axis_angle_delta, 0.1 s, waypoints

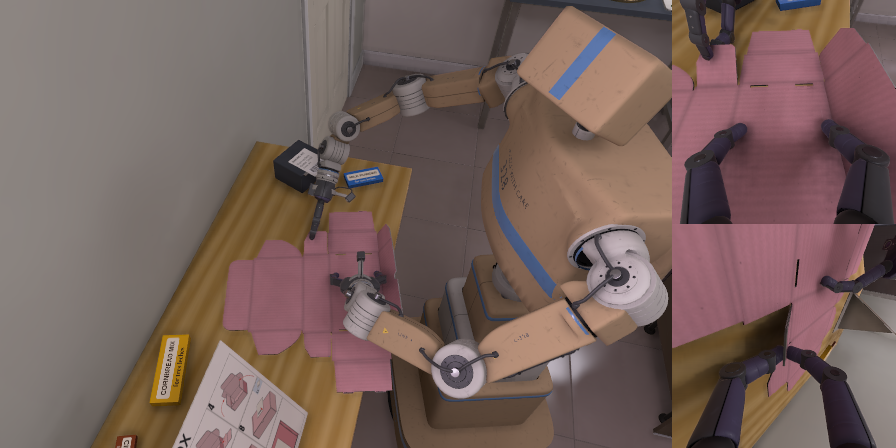R 518 -165 28, 28 76 -59, 0 62 79, 0, tips 0 -5 144, 0 8 145. L 409 -36 17, -1 -74 -67, -100 1 1, 87, tips 0 52 146, 0 -52 147. Base. Camera 505 668 1067, -4 -64 -77, -100 5 1

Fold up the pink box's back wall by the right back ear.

right position: -0.1 0.3 0.6; rotation: -1.00 0.07 0.00 6.3; gripper: 0.1; thumb: 0.0 2.6 -1.7; index: 0.0 -4.2 -3.4
left position: 0.0 0.1 -0.7; rotation: 0.08 -0.30 0.95 0.8; gripper: 8.7; thumb: 0.0 0.0 0.0; index: 0.0 -0.1 0.0
base: 0.0 0.0 0.0
